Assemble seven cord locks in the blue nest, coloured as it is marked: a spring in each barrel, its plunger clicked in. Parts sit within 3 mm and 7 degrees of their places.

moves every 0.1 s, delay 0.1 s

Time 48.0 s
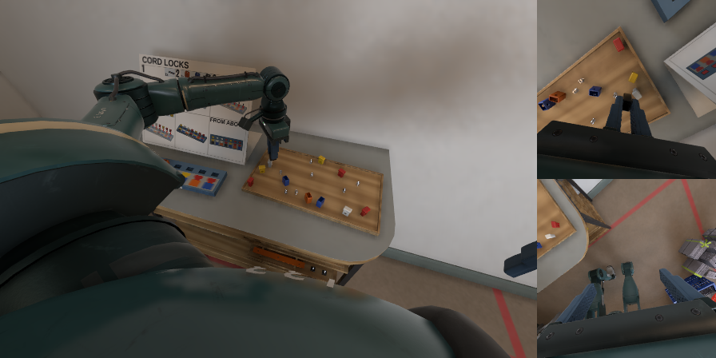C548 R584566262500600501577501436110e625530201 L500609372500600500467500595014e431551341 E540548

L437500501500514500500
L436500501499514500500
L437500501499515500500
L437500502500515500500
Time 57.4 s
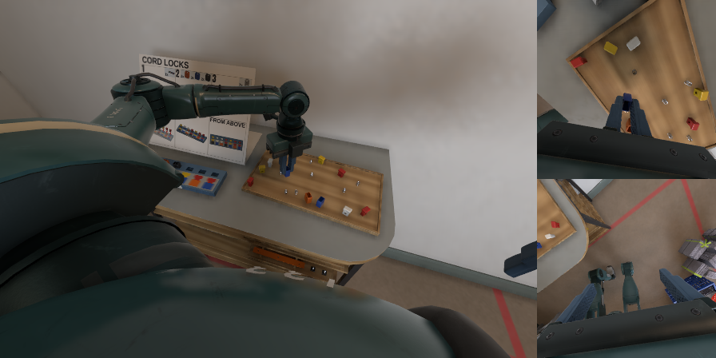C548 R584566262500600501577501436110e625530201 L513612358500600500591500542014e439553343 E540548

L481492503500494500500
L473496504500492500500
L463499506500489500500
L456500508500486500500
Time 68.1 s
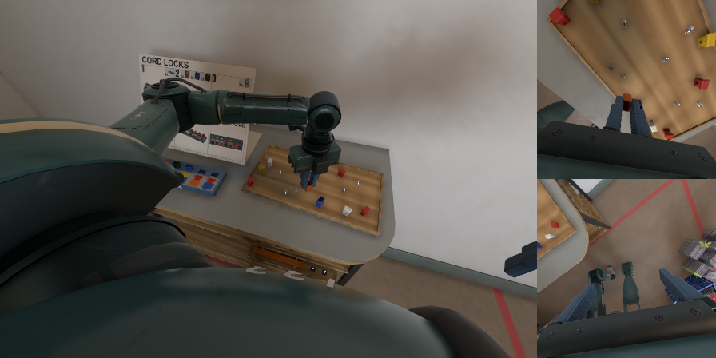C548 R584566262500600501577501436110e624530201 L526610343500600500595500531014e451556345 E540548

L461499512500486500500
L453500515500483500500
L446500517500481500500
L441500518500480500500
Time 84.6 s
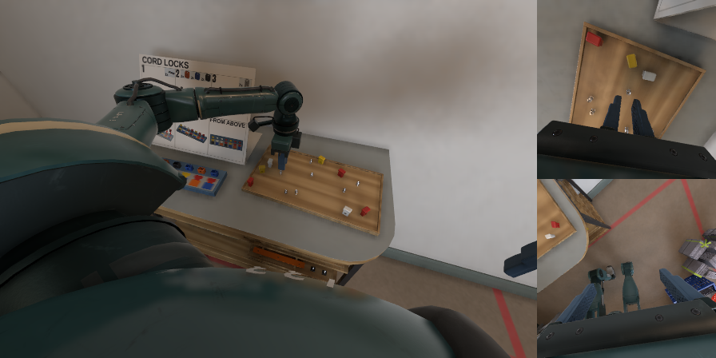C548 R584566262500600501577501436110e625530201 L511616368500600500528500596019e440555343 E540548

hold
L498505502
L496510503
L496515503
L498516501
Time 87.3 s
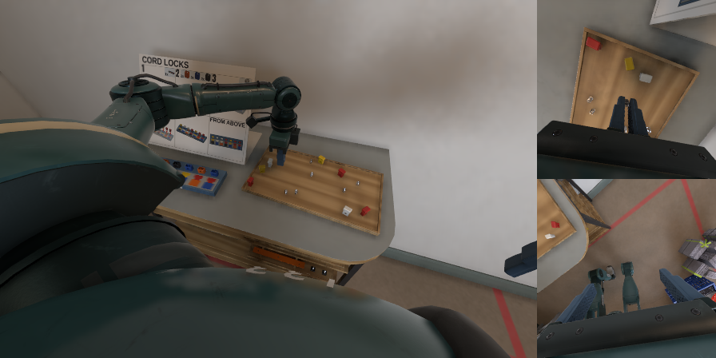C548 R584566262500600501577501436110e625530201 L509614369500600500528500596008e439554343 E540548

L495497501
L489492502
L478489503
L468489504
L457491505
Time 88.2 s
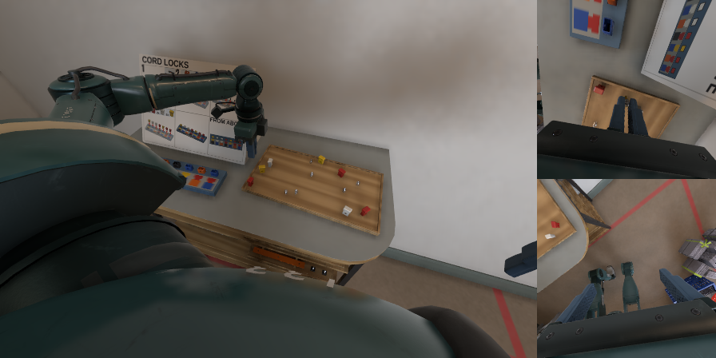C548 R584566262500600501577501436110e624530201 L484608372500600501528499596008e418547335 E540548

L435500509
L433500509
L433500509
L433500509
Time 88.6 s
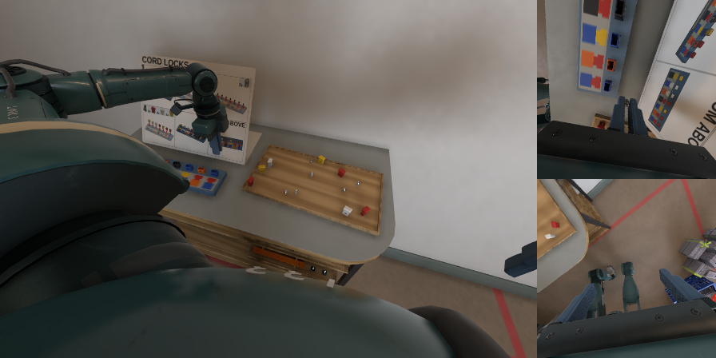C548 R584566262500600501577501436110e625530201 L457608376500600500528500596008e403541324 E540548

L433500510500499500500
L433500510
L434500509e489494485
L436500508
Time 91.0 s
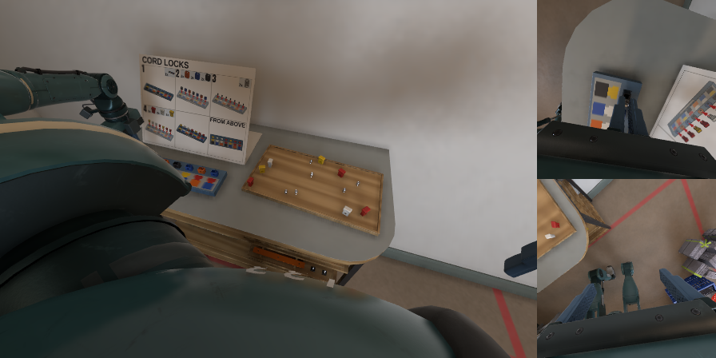C548 R584566262500600501577501436110e625530201 L392616383500600500528500596008e395535313 E540548

L500506500
L500506500
hold
hold
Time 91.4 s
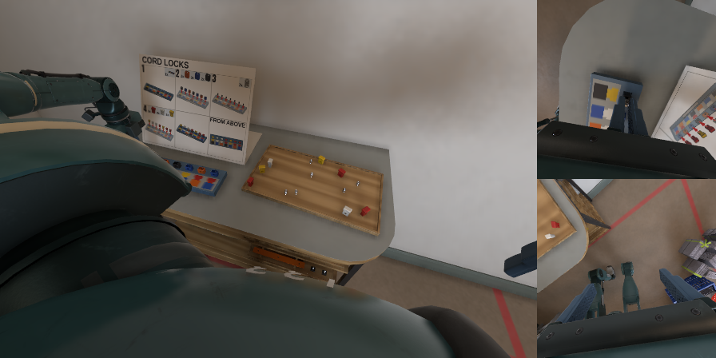C548 R584566262500600501577501436110e625530201 L392619383500600500528500596008e395535313 E540548

hold
L500501500
L500502500500500500514
L500502500500500500511
hold
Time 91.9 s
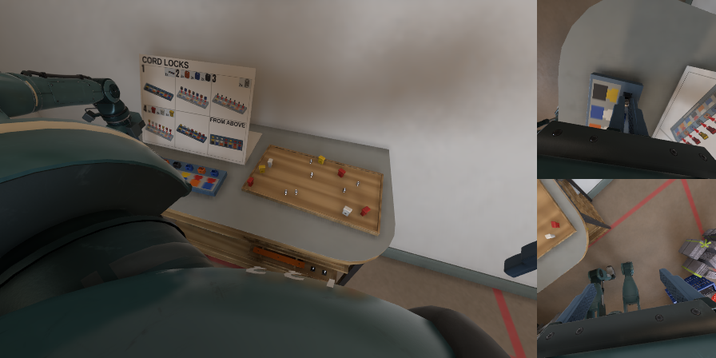C548 R584566262500600501577501436110e625530201 L392619383500600500528500596013e395535314 E540548

hold
L501499500
L501496500
L501491500
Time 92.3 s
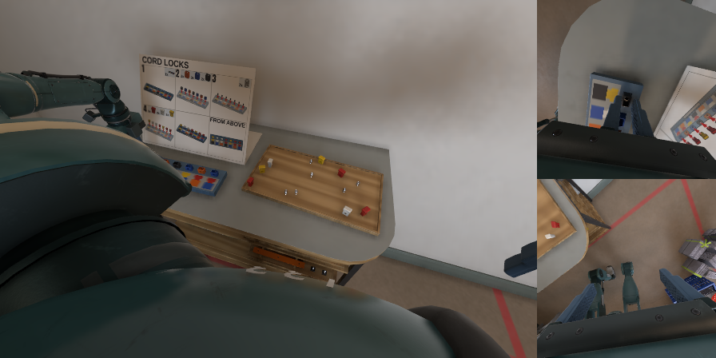C548 R584566262500600501577501436110e625530201 L392619383500600500528500596019e395535314 E540548

L504483499
L510478497
L520481493
L530487491
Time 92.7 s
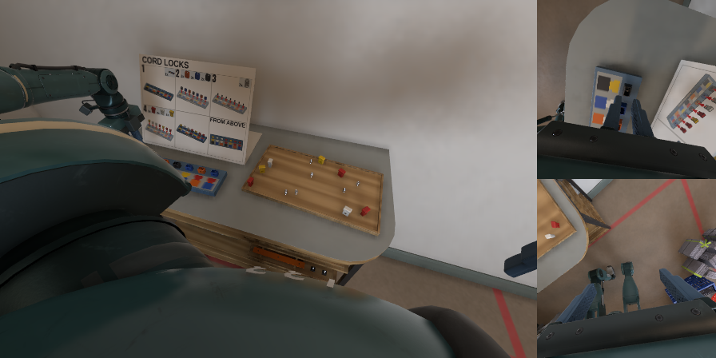C548 R584566262500600501577501436110e625530201 L395612382500600501528500596019e394534311 E540548

L540494488
L547498485499500499500
L554501483
L559500483
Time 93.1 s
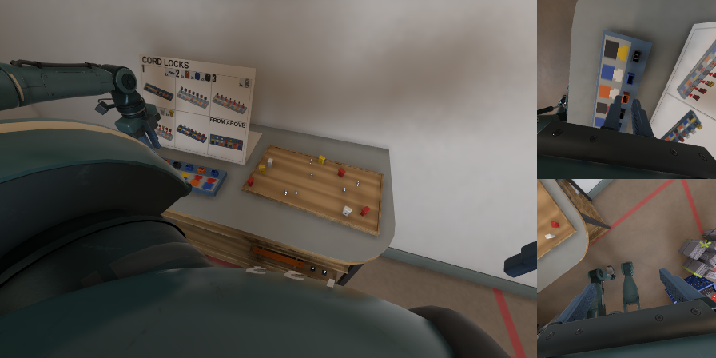C548 R584566262500600501577501436110e625530201 L412609377500600500528500596019e392531308 E540548

L562500482e504507508
L562500481
L562500481
L561500481499500500500
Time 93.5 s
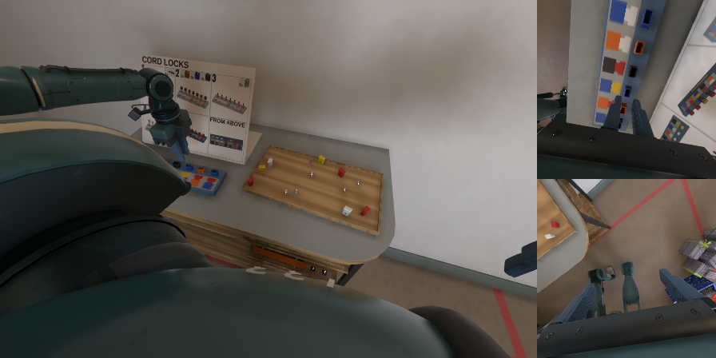C548 R584566262500600501577501436110e625530201 L438609370500600501528499596019e394533311 E540548

L562500481
L561501481
L561501481
L561500482
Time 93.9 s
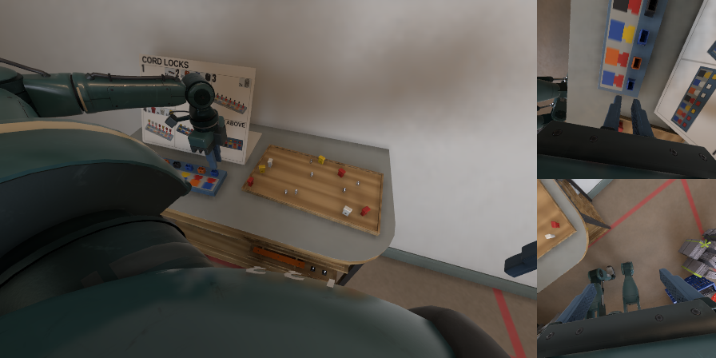C548 R584566262500600501577501436110e625530201 L464609362500600500528500596019e400539321 E540548

L560500482500501500500e535518530
L561500482
L557500483
L554500484
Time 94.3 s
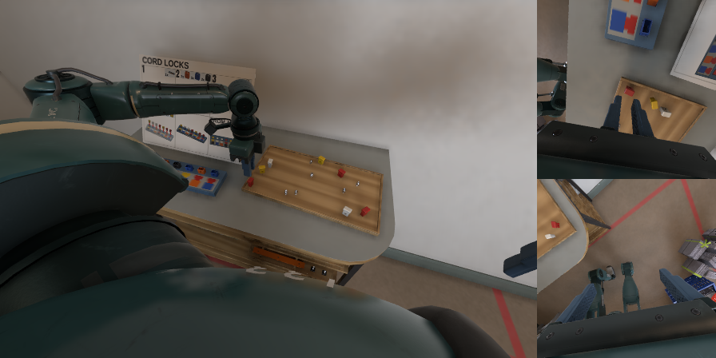C548 R584566262500600501577501436110e625530201 L486610355500600501528500596019e415547333 E540548

L548499486
L541500488
L531504491
L522508493e522506506
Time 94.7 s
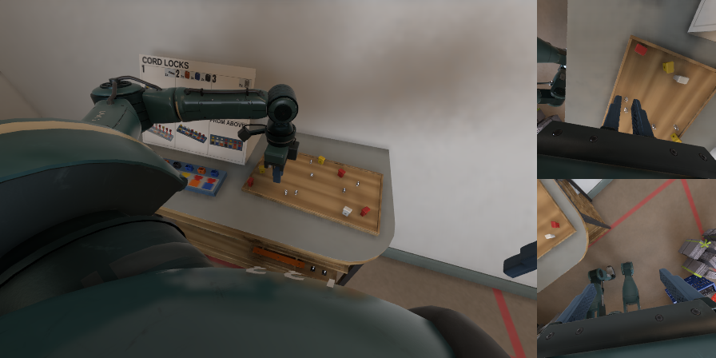C548 R584566262500600501577501436110e624530201 L508610349500600500528500596019e432553341 E540548

L513512496e514502504
L508513497e509503502
L504511499e504505500
L501507500
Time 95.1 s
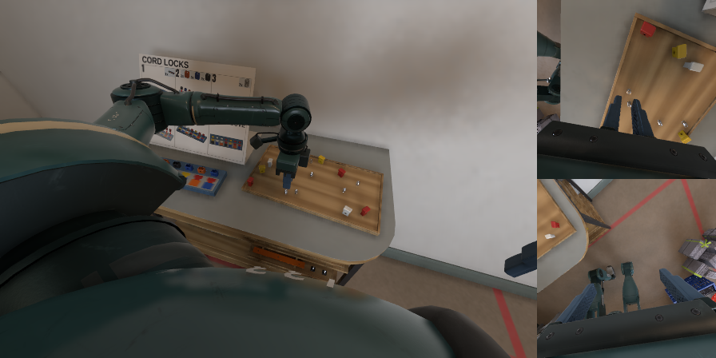C548 R584566262500600501577501436110e624530201 L514614347500600500528500596019e438555343 E540548

L499504501500500500500
L499502500
hold
hold
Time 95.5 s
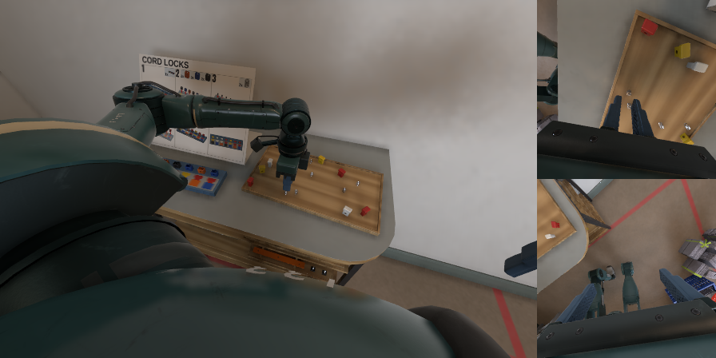C548 R584566262500600501577501436110e625530201 L514616347500600500528500596019e439556343 E540548

hold
L499504502
L498509504
L498515504
L499517502
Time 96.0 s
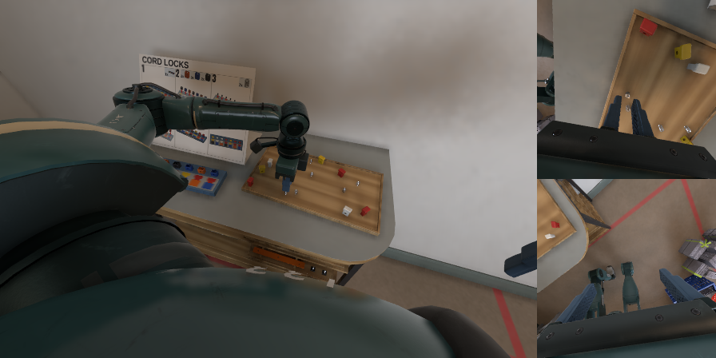C548 R584566262500600501577501436110e625530201 L513618348500600500528500596019e438557342 E540548

L500515500
L500511500
L500506500
L500503500
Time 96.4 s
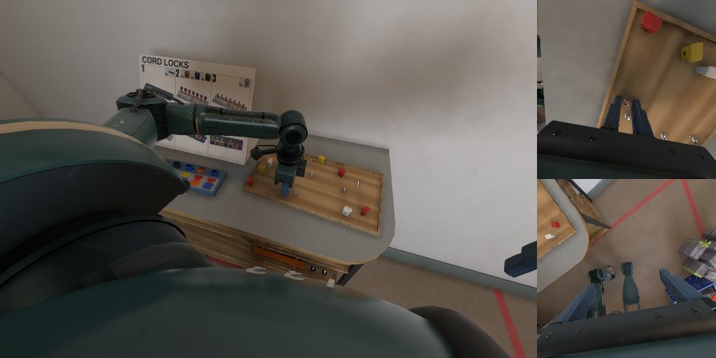C548 R584566262500600501577501436110e624530201 L513624349500600500528500596019e439559342 E540548

hold
hold
L501500500500500500481
hold
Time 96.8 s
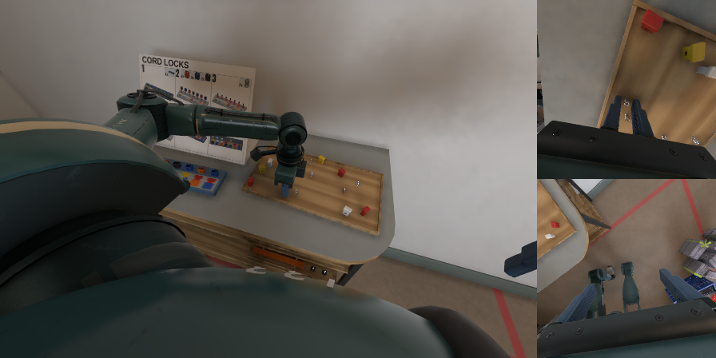C548 R584566262500600501577501436110e625530201 L513624348500600500528500596019e439559342 E540548

hold
hold
L500499500
L500494500
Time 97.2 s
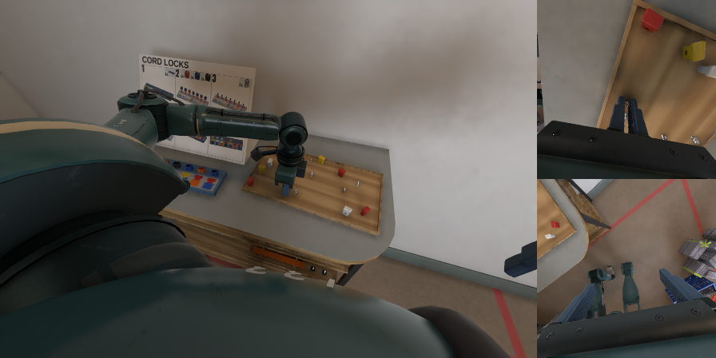C548 R584566262500600501577501436110e625530201 L513624348500600500528500596008e439559342 E540548

L500489500
L500482500
L499478500
L500480500
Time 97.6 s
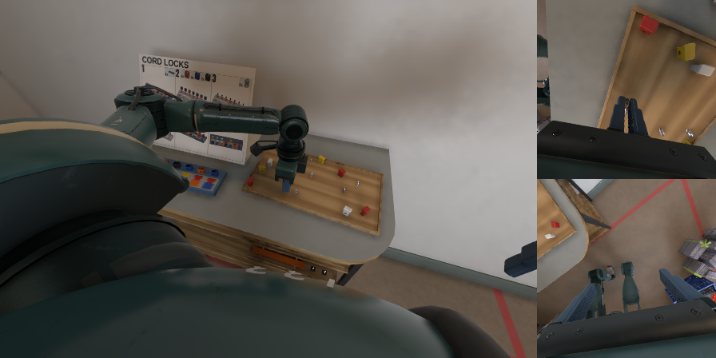C548 R584566262500600501577501436110e625530201 L513619348500600500528500596008e439558342 E540548

L500487500
L500493500
hold
hold
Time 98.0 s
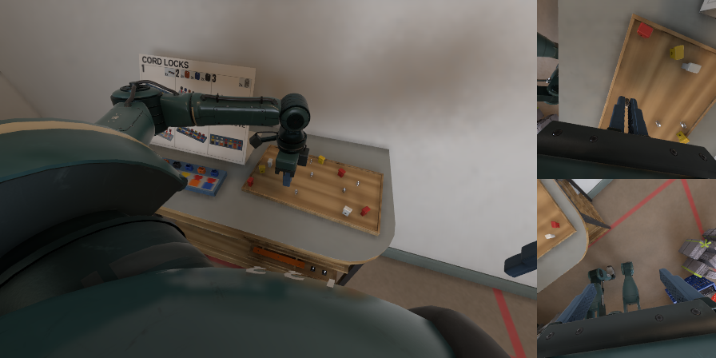C548 R584566262500600501577501436110e624530201 L513614348500600500528500596008e438556343 E540548

hold
L495497501
L489493503
L480489506
L471488509
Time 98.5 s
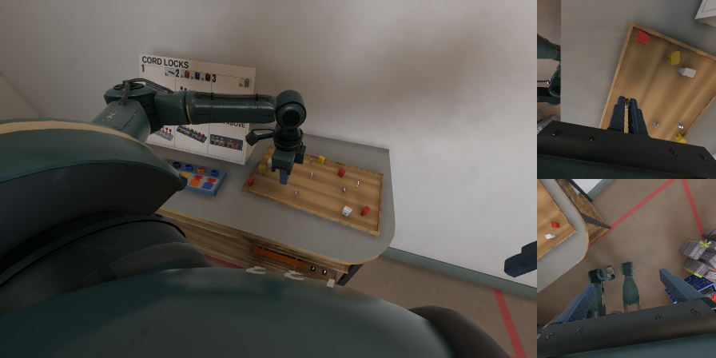C548 R584566262500600501577501436110e624530201 L510612349500600500528500596008e436555342 E540548

L460490512
L452494514
L446497516
L441500517
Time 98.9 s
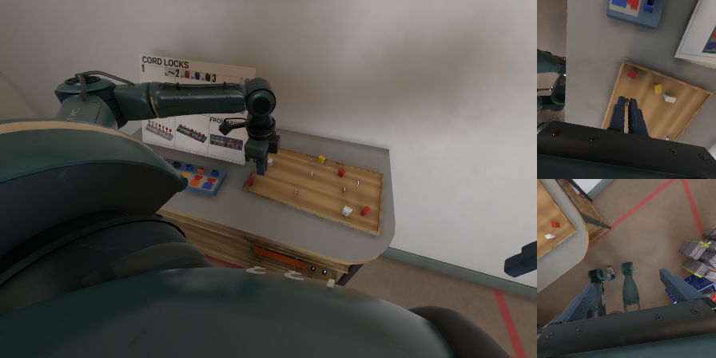C548 R584566262500600501577501436110e624530201 L492608355500600500528500596008e422550337 E540548

L438500517
L438500517
L438500519500499500500
L439500519
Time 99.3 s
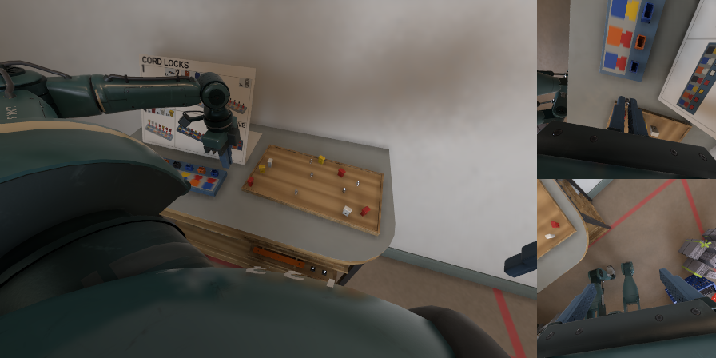C548 R584566262500600501577501436110e625530201 L467608362500600500528500596008e405542325 E540548

L438500518500500500500
L438500518e482487476
L438500518501500500500
L439500519
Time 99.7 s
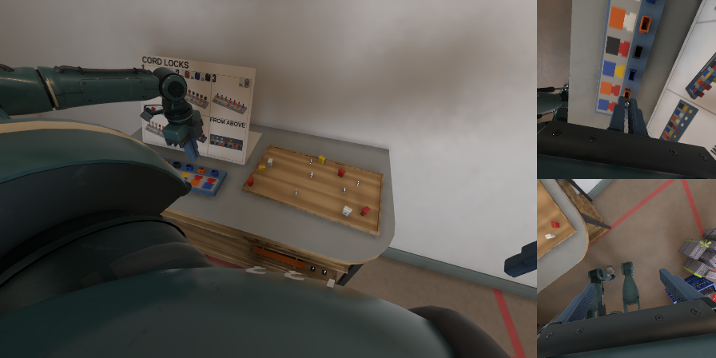C548 R584566262500600501577501436110e625530201 L441608369500600500528500596008e395534314 E540548

L440501517
L444500516
L451500515
L459501513
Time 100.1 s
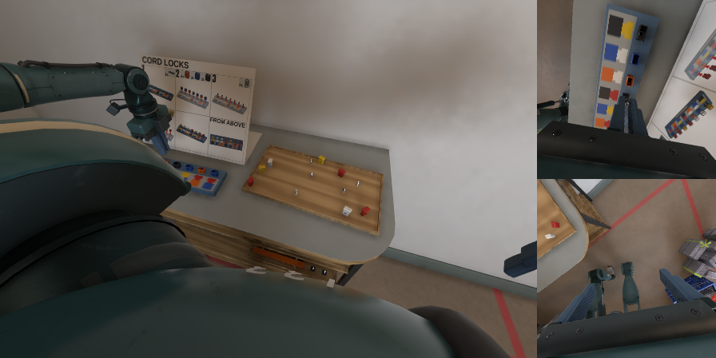C548 R584566262500600501577501436110e625530201 L416608376500600500528500596008e392531308 E540548

L469504509
L477507507
L485511504
L492513502
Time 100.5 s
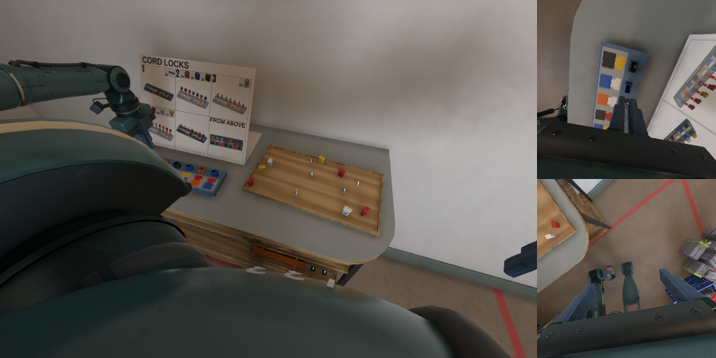C548 R584566262500600501577501436110e625530201 L404610380500600500528500596008e392532309 E540548

L497511501
L499507500
L500504500
hold
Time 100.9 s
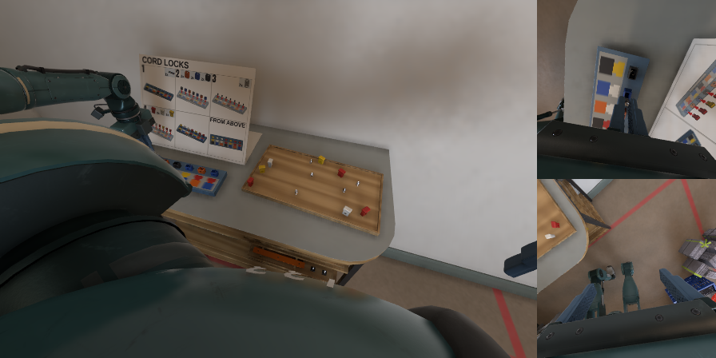C548 R584566262500600501577501436110e625530201 L403614380500600500528500596008e393533310 E540548

hold
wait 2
L500503501
L500505501
L500507501
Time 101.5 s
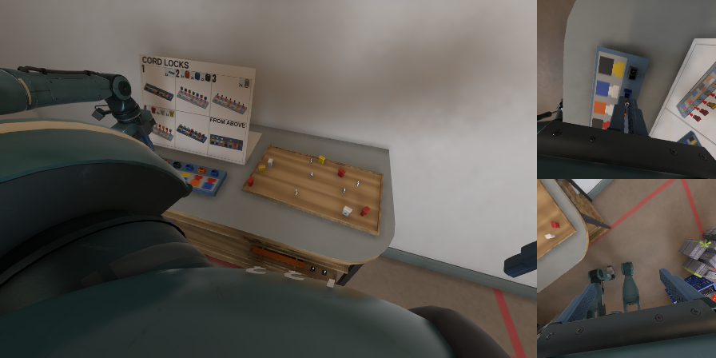C548 R584566262500600501577501436110e625530201 L403615380500600500528500596008e393533311 E540548

L500506500
L500506500
L500505500
L500504500
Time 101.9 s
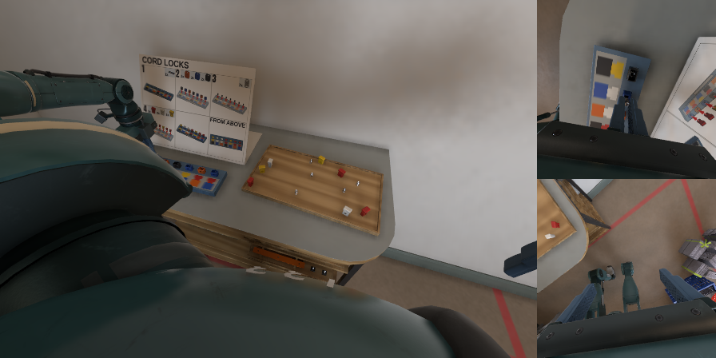C548 R584566262500600501577501436110e625530201 L403618380500600500528500596008e394533312 E540548

hold
L500500500
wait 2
L500501500
L500502500500499500515
L500502500500499500511
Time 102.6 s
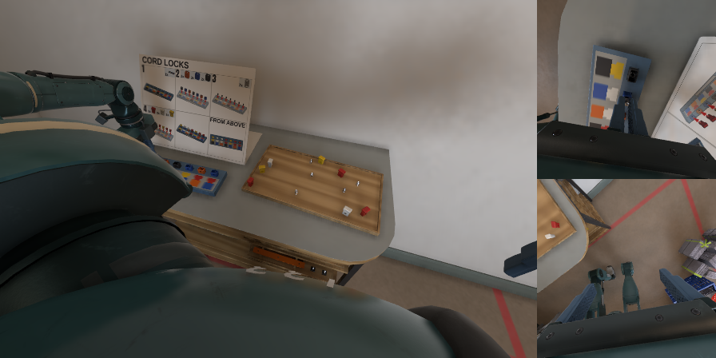C548 R584566262500600501577501436110e625530201 L403619380500600500528500596008e394534312 E540548

hold
hold
L500499500
L500496500
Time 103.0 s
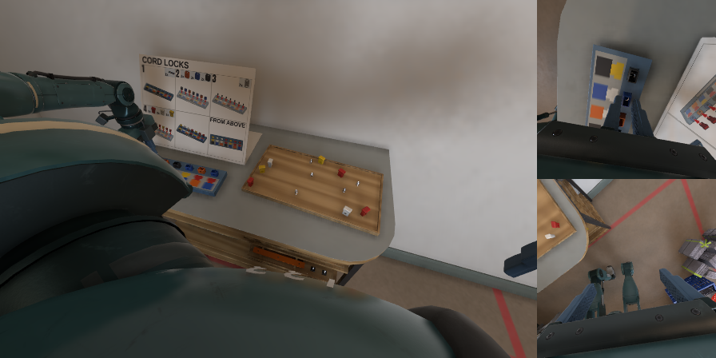C548 R584566262500600501577501436110e625530201 L403619380500600500527500596019e394534312 E540548

L501491500
L505483499
L510478497
L519481494
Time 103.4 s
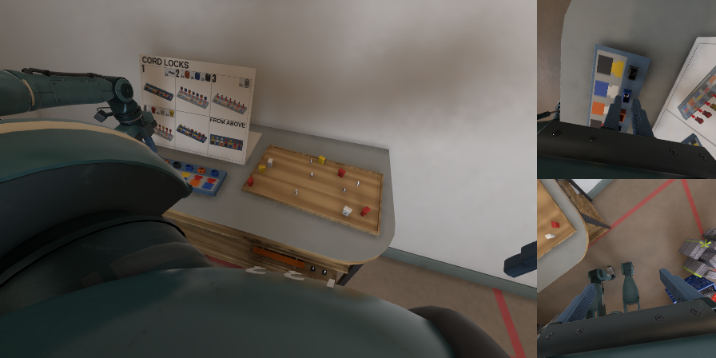C548 R584566262500600501577501436110e625530201 L404615380500600500527500596019e394533311 E540548

L529487492
L539494489e499502499
L546498487e500505501
L553500484
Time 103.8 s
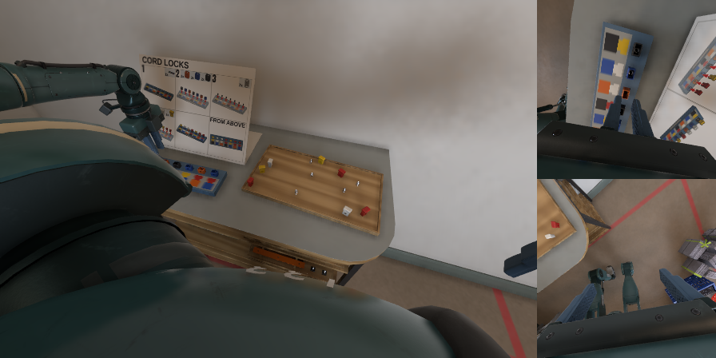C548 R584566262500600501577501436110e625530201 L415609377500600500527500596019e392532309 E540548

L558500483
L560500482499501500500
L560500482
L560501483
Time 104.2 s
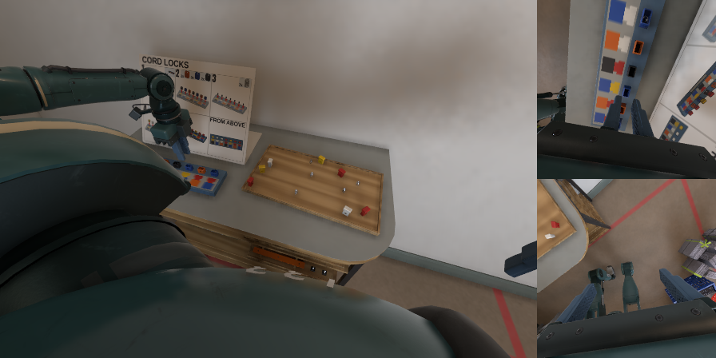C548 R584566262500600501577501436110e624530201 L438609370499600500528500596019e394534312 E540548

L560500483
L560500483
L558500483
L560500482
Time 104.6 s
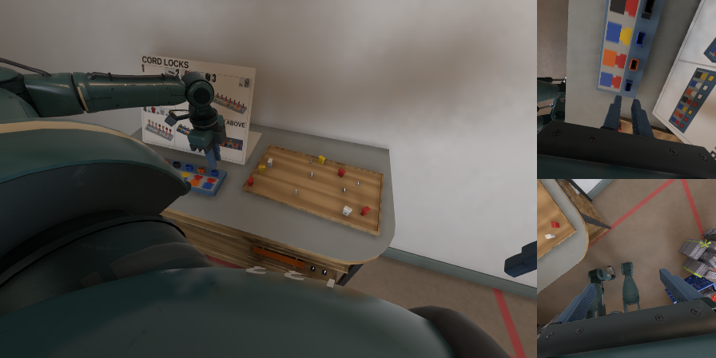C548 R584566262500600501577501436110e624530201 L463609363499600500528500596019e402540322 E540548

L560500482e536517529
L560500483
L558500484
L555501484
